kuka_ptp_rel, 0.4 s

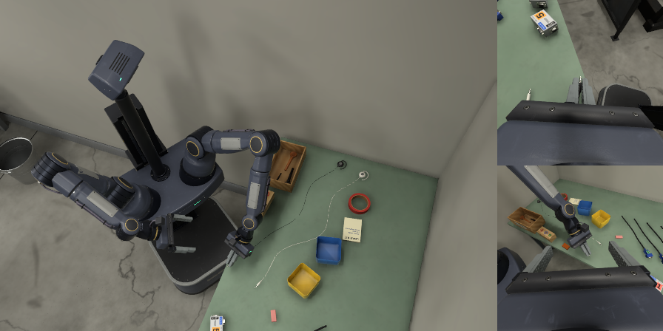R joints -9 2 1 125 49 35 83, 401 -49 343, 36 74 -57, 91 -42 3, 110. L joints 17 53 21 106 21 17 75, 478 34 78, 14 -66 -73, -98 -21 0, 6. Torso joints 563. Camera 1081 -109 1751, -48 24 -85, 56 82 -9

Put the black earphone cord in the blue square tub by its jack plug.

R: PTP_REL {A1 -0.57, A2 0.21, A3 -0.75, A4 0.13, A5 0.47, A6 -0.10, A7 -0.67}
L: PTP_REL {A1 0.00, A2 0.21, A3 -0.20, A4 -0.04, A5 0.61, A6 -0.08, A7 -0.77}
L: GRIP(0.0)
SET_torso({t1 15.1})
